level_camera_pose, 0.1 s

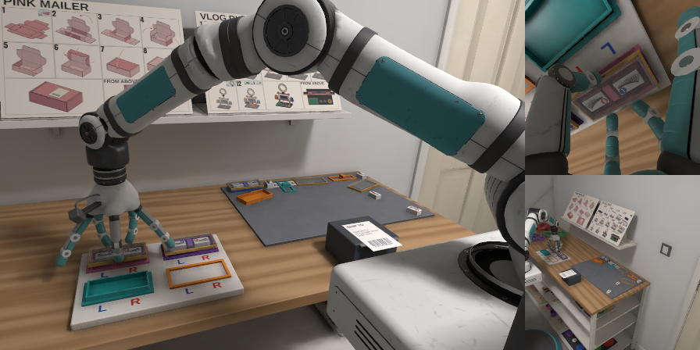R -287 405 640, 0 100 0, -37 0 93, 55, tips 0 -35 146, 102 -33 138, 21 29 147, -21 28 147, -103 -34 137. Base. Camera 453, 1 34 94, 100 -4 0
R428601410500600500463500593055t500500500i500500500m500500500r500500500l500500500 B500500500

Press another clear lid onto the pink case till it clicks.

R428602410500600500463500593040t500503500m499499499r501498500
